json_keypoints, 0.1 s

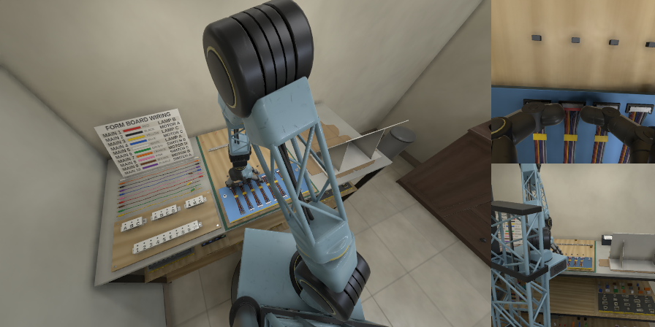R 450 290 31, 1 -1 -100, 49 -87 1, 19, tips 0 -23 157, 30 115 165, 0 19 160, -30 116 164. Base. Head 7 54. Camera 13 212 828, 59 7 -81, 12 -99 0
{"arm": {"points": [449.1, 290.8, 150.7, 440.6, 306.6, 30.5, 459.4, 272.8, 30.9], "thumb": [0.0, -22.9, 157.3], "index": [30.3, 115.3, 164.6], "middle": [0.0, 19.1, 159.7], "ring": [-30.3, 115.6, 164.3]}, "base": [0.0, 0.0, 0.000], "head": [0.118, 0.938]}

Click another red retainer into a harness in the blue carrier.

{"arm": {"points": [449.1, 290.8, 150.7, 440.0, 307.7, 30.5, 460.0, 271.7, 31.0], "thumb": [0.0, -23.9, 157.3], "index": [30.3, 115.3, 164.7], "middle": [0.0, 20.0, 159.6], "ring": [-30.3, 115.9, 163.7]}, "base": [0.1, 0.0, 0.000]}
